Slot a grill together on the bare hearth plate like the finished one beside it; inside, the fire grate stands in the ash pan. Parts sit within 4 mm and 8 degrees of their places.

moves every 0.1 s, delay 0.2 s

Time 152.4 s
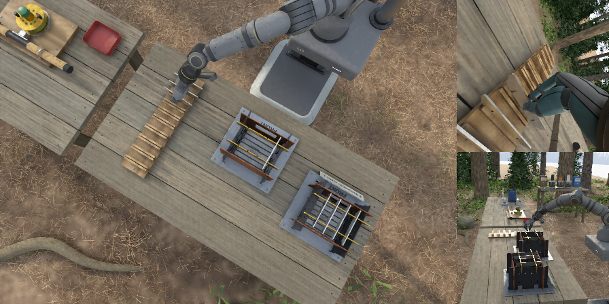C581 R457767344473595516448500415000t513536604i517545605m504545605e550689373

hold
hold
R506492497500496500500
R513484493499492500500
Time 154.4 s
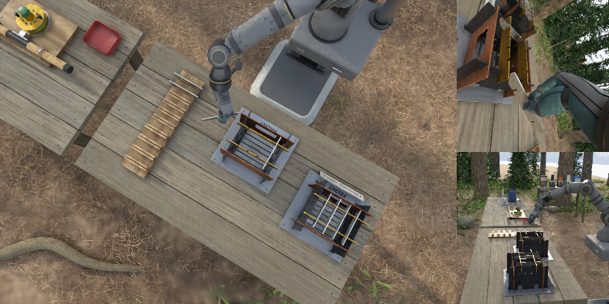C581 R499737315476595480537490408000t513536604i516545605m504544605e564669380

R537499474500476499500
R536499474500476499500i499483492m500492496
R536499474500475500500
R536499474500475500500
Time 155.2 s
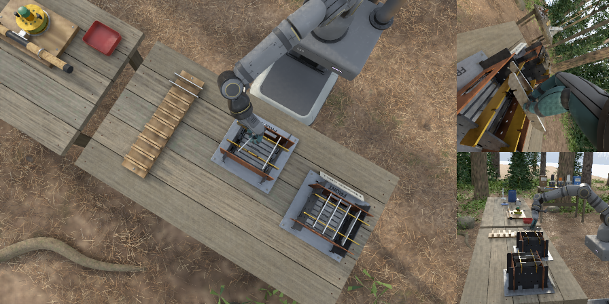C581 R523737297490595471581490442000t513536604i517545605m503545605e564675372

R514508490499491500500
hold
R502501499500498500500
hold
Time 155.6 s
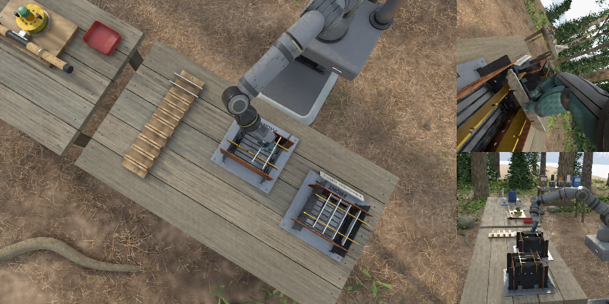C581 R531739292496595469589490456000t513536604i517545605m503545605e563679368

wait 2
R500500501t501524488
R500502501500498500500
R500503501500497500500
R500505501
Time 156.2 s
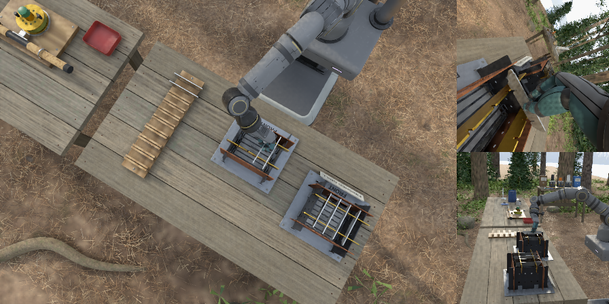C581 R531739292496595469590490457000t513536604i517545605m503545605e563680367

R500505501
R500506501
R500506501
R499506500
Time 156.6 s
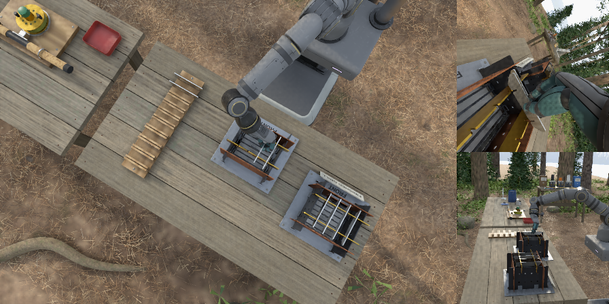C581 R531741292497595469591490459000t513536604i517545605m503545605e563681367

R499506500
R499506500
R500506500
R500506501501500501500
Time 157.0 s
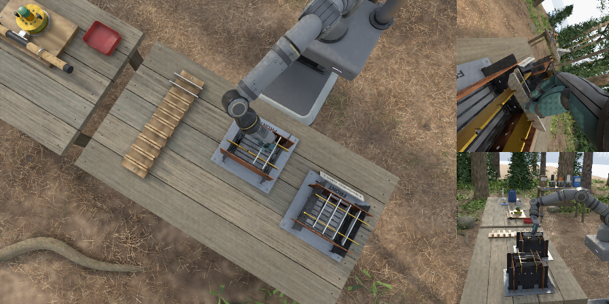C581 R531743292497595469591490460000t513536604i517545605m503545605e562681366

R500506500
R500506500
R500505500t500523488i499482491
hold
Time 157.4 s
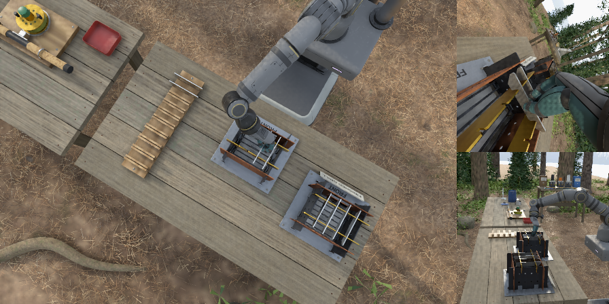C581 R531745292496595470591491459000t513536604i517545605m503545605e562682366

hold
Ri498484492
Rt501527486i497482491
Rt502530483i497480489m501491495
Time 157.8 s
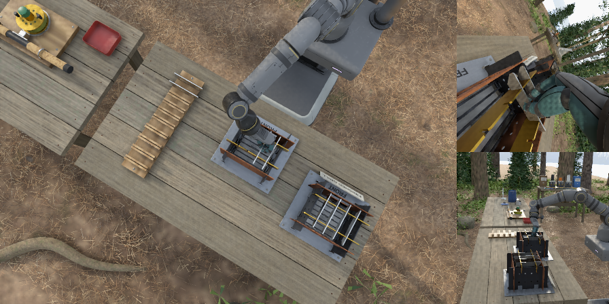C581 R531747292496595470591491459000t513535604i519545605m503544605e562682366

Rt501521490i498486493m501494496
R500501501t500507497i499495498m501498499
Rt500499500i499501500m500501500
Rt499499500m500502500
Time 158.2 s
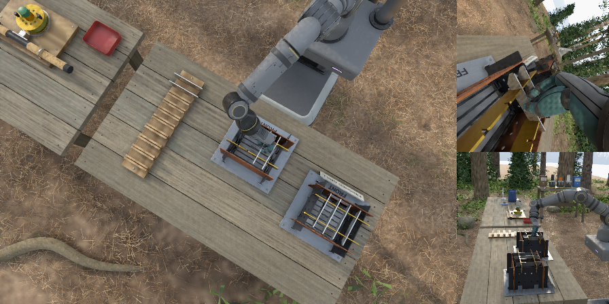C581 R531747292496595470591491459000t513535604i522544605m502544605e562682366

R499498500t500499500i498502500m500502500
R499489500t500498500i499502500m500503500
R498479501500501500500t500494499i500506499m500505500
R491474508500506501500t500492499i500508499m500507500
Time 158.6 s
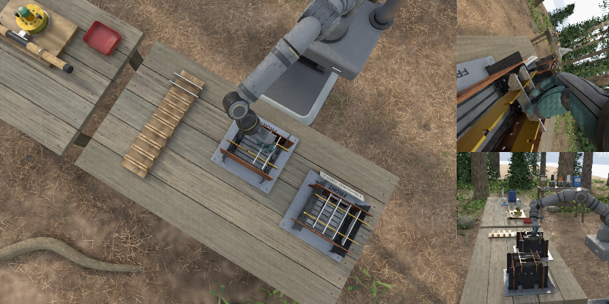C581 R531747292496595470591491459001t513533605i518547606m503546605e562682366

R482475515501513501500t500494500i500505500m501505500e507483511
R474483523501519501500
R469490526501523500500
R468496528501524500500
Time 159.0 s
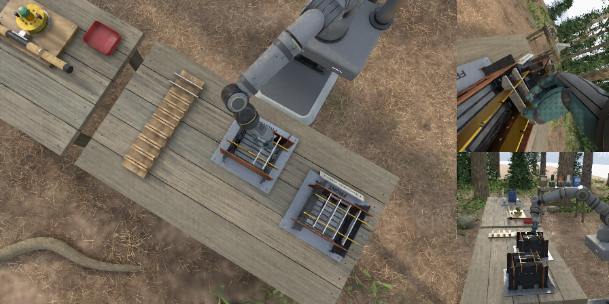C581 R528739295493595471587492452014t513526604i518554605m503553605e563679368

R467498528501525501500
R468500527502525501500
R469500526502525501500
R469501526502525501500
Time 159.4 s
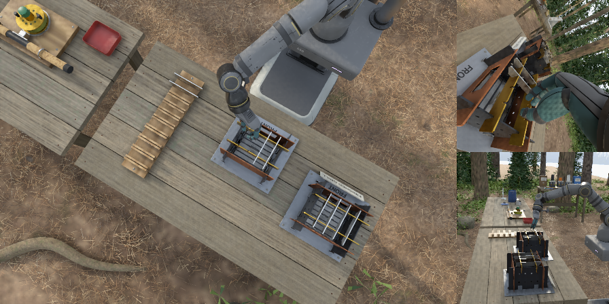C581 R516737305484596476568493427015t513525605i518553605m503553605e566671375

R469500526501525501500
R470500526501525501500
R469500525501525501500
R469501525502525501500
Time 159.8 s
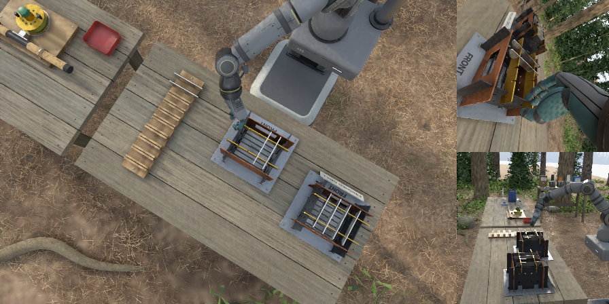C581 R505738314477596483545495411015t513525605i518553605m503553605e567668379

R469501525502525501500
R469501525501525501500
R469500525501525501500e503498500
R469501526501526501500
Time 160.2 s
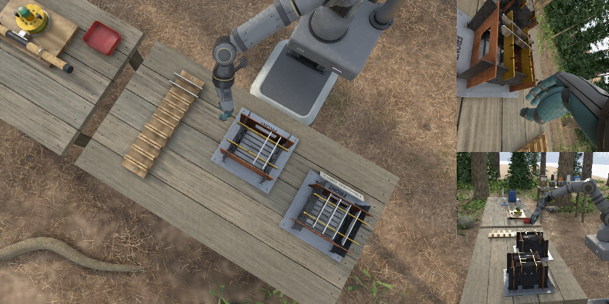C581 R496738322473596491521497402015t513525605i518553605m503553605e568667380

R468503526502526501500
R467506527502525501500
R465512529502525501500
R462521531501524501500
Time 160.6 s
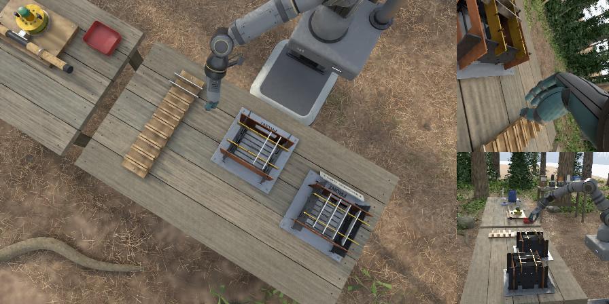C581 R485739332471596502488498401015t513525605i518553605m503553605e568667380

R459531533501523501500
R458540534501521501500
R459546533501518501500
R466548528501515501500
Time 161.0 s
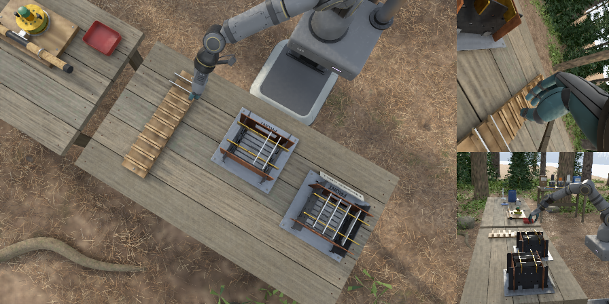C581 R472748343473596511462500407015t513525605i518553605m503553605e562672378

R474548522501511501500e475527495
R484543514501507501500
R492538507
R498528502
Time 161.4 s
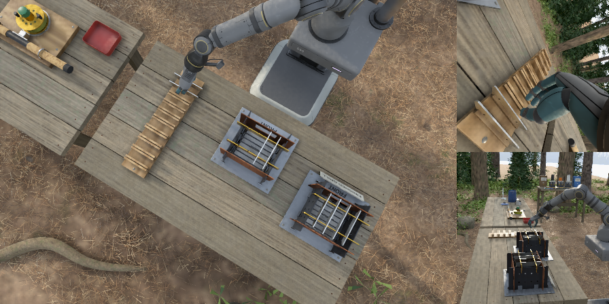C581 R463762351474595515450500413015t513525605i518553605m503553605e555678377

R500519501
R500510499
hold
hold
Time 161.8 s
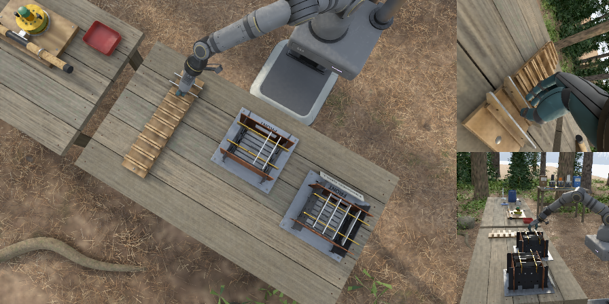C581 R461771352474595516448500414015t513525605i518553605m503553605e551683377

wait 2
R500500499t500506500i500495500m500496500
R499502499499500500500
Ri500494500m500495500
Rt500505500i500494500m500495500
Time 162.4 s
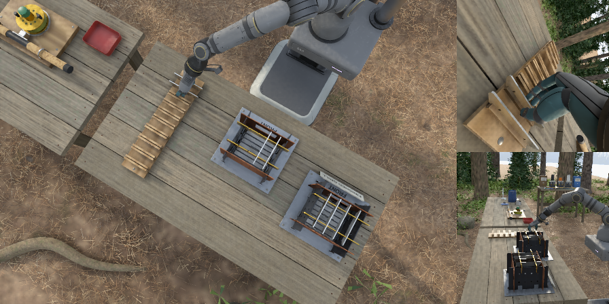C581 R461772352474595516449500414014t513526605i518553606m503553605e550684377

Rt500505500i500494500m500495500
Rt500505500i500494500m500495500
Rt500502500i500497499m500495500
Rt501513495i499490496m500496498
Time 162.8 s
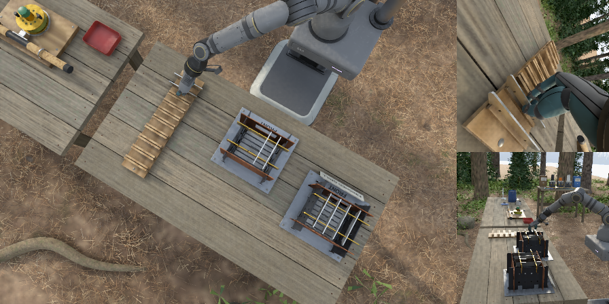C581 R461772351474595515448500414001t513532605i518546606m503547605e550685377

Rt503526486i498483491m501493495
Rt505535478i497477486m501490493
Rt505533479
Rt505530483i498476487
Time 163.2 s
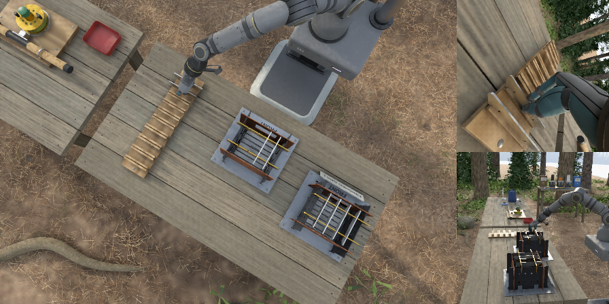C581 R461772351474595515449499414000t513534605i518544606m503545605e550685377

R500500500t505532481i497473485m500488493
R500498500
R500492500
R500485500
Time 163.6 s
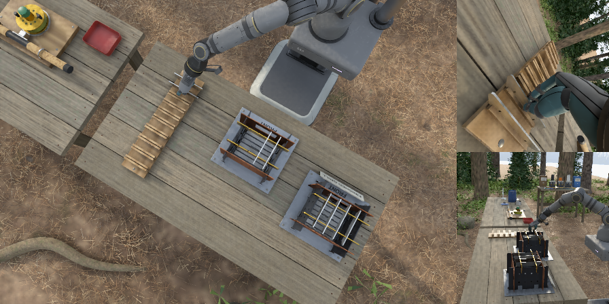C581 R461772351474595515448499414000t512535604i518545606m504545605e550684377

R500481500
R501480500
R501491500t504527486i498480490m501490495
hold
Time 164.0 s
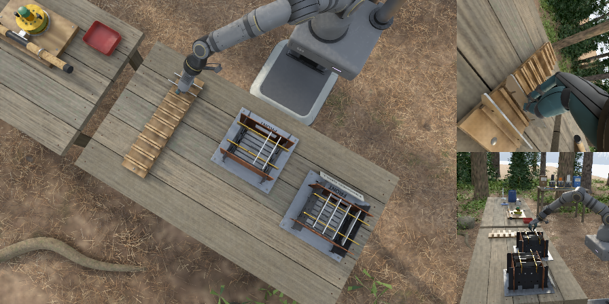C581 R461767351473595515449499414000t512535604i518543606m503545605e551682377

R500499500t505530483i497478488m501489494
Rt506533480i498475486m500488493
hold
Ri497476486m498487493
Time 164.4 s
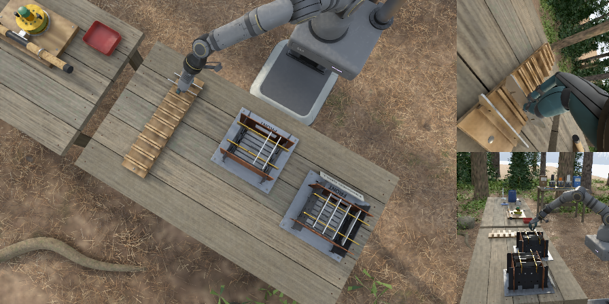C581 R461767351474595515448500414000t513535604i518543606m507545605e552682377

Rm502489493
R501499499
R506492496499497500500
R513484491498494501500
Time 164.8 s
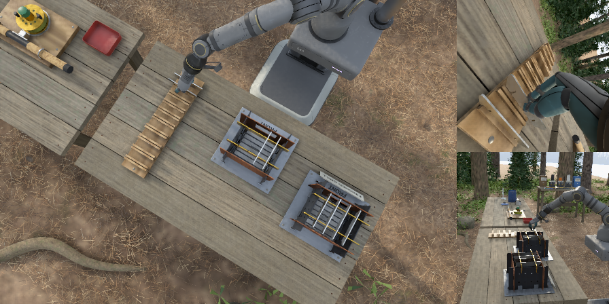C581 R461767351474595515449500414000t512535604i518543606m503544605e552682377

R522471485496489501500
R530460480494485501500t504527486i498480490m501491496
R535453476493482501500t504524488i498482491m500492496
R538451474492480502500t504527486i498480490m500490496
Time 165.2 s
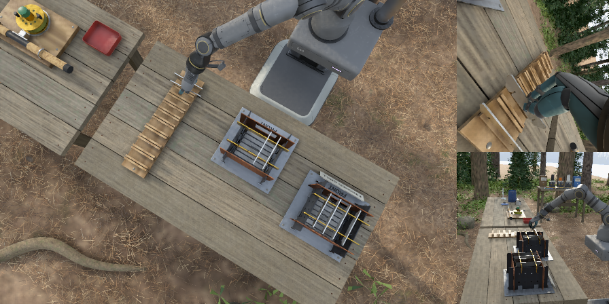C581 R465761348472595511455497411000t513535604i518543606m504545605e554678378

R539455473492479502500t505530483i498477488m500489494
R538460472493478501500t506533480i497475486m501488493
R536469472495477500500e516489506
R534478472497476500500e510494501
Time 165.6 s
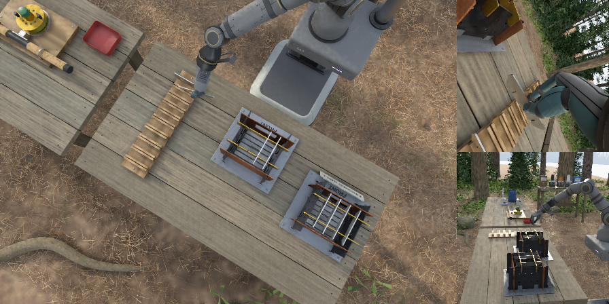C581 R478746339469595496476488404000t512535604i517543606m503544605e562668384

R532487473498476500500i497476486m497488493
R530492473499476500500
R529496473499476499500
R528498473500476499500t505527486i498481490m502491495
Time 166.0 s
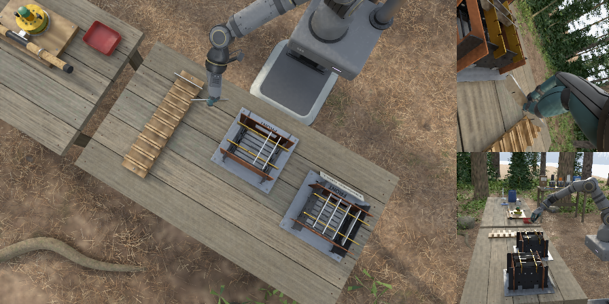C581 R489738329471594484503484401000t513535604i518543606m504544605e566665385

R528499474500476499500t504524488i498483491m503493496
R527499474500476500500
R527499474500476500500i498482491
R527499473500476500500
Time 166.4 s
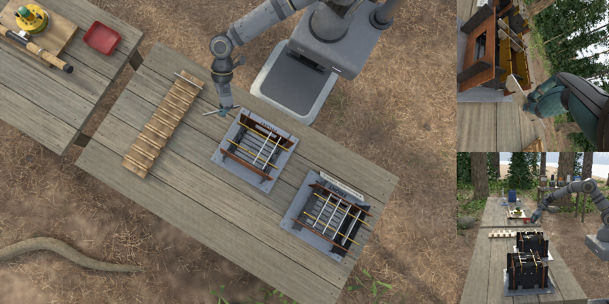C581 R500738319478594476533484407000t513535604i518543606m504545605e565667383

R527500473500476499500
R527499474500476499500
R527499474500476499500
R528499474500477500500
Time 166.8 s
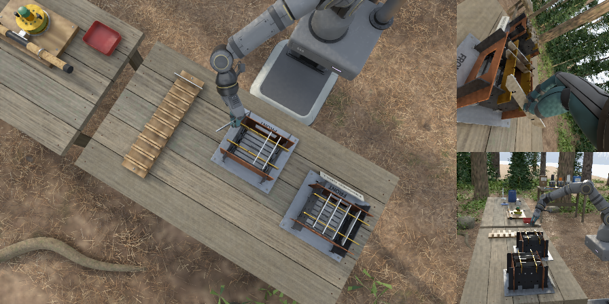C581 R509737310485595471557484420000t513535604i518544606m503545605e563670379

R528500473499477500500
R527500474499477500500
R522504478499480500500m501491495
R517508483500485499500
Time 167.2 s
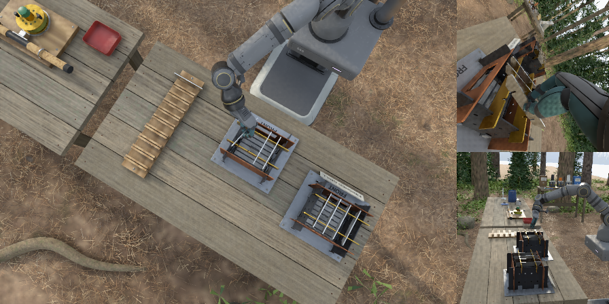C581 R518737302492594468574484435000t513535604i518544606m503545605e561674375

R510508489500491500500
hold
hold
hold
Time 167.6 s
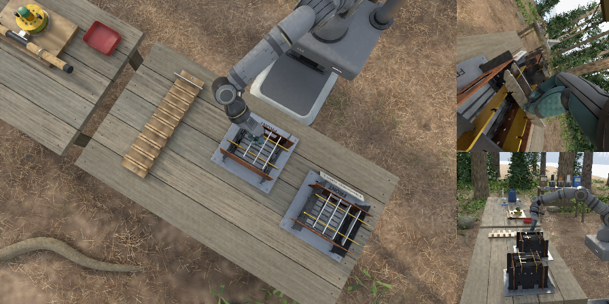C581 R523740296498594467584484449000t513535604i518544606m505545605e559680371

hold
R500500501m499490494
R501501502498501501500
R502502502
R502504501498501501500
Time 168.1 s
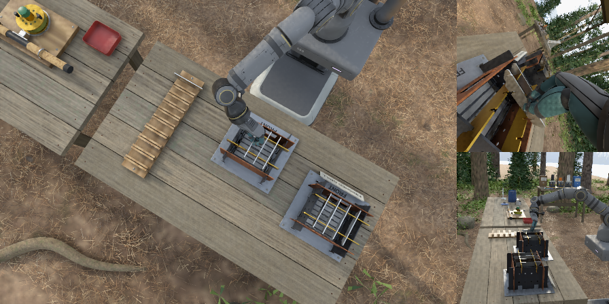C581 R523740296498594467585484449000t513535604i518544606m504545605e559680370

R501505501
R500506500
R499506500
R499506500
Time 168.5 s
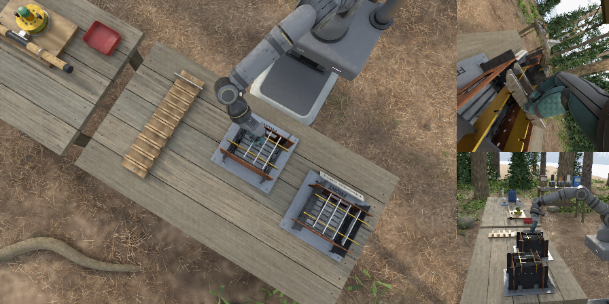C581 R524741297497594465584484449000t513535604i518544606m503545605e560679371

R500506500
R500506500
R500506500
R500506501499500499500
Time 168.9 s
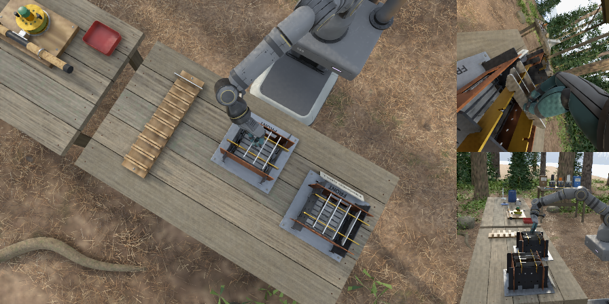C581 R524743296497594465584484449000t513535604i518544606m503545605e559679371

R500506501e500503497
R500506501
R500505500500500499500
hold
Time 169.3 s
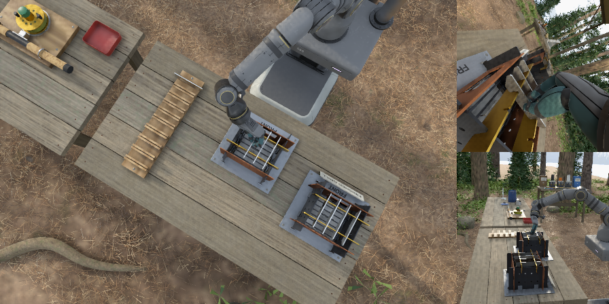C581 R524746297497593464584483449000t513535604i518543606m503545605e559680371

hold
hold
R500501500t503518493i498486494m500493497
Rt501506498i499495498m500498499
Rt500499500i501500500m500501500
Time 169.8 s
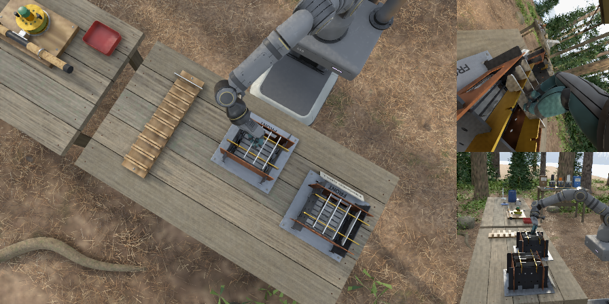C581 R524747297498593464584482449000t513535604i518543606m503545605e559681370

R499499500i501501500
R499491500t501499500i501502500m500502500
R498481501500501500500t501498500i500502500m500502500
R493474507500506500500t500495500i500509500m500506500
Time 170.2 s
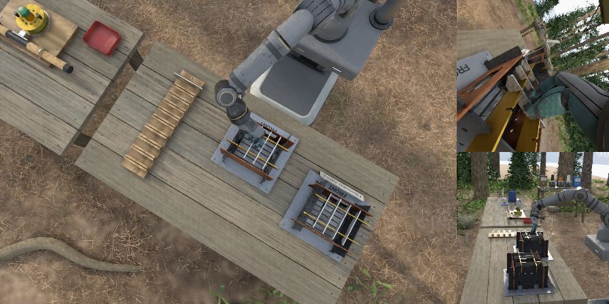C581 R524747297498593464584482449001t512533605i518545606m503546605e559681370

R486474515501511500500t500492500i500510500m500507500
R479481523502517501500t500494500i499506499m500505500
R475489528503521501500
R473495530503523501500
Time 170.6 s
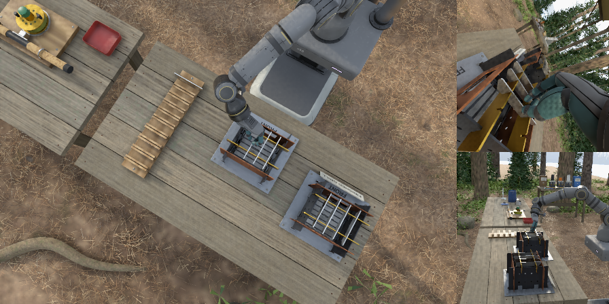C581 R521739299495594465580482442013t513527605i518553606m503552605e561676374

R473498530503523500500
R473500530503523500500
R474500529503523500500
R474501528503524501500
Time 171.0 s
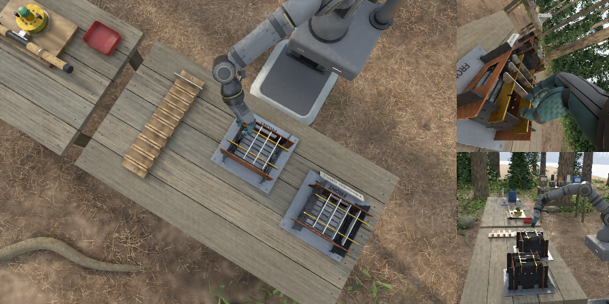C581 R513737308487594470565485426015t513525605i518553605m503553605e563671378

R474500527503524501500
R474500527503524501500
R474500528504524501500
R474501528504524501500
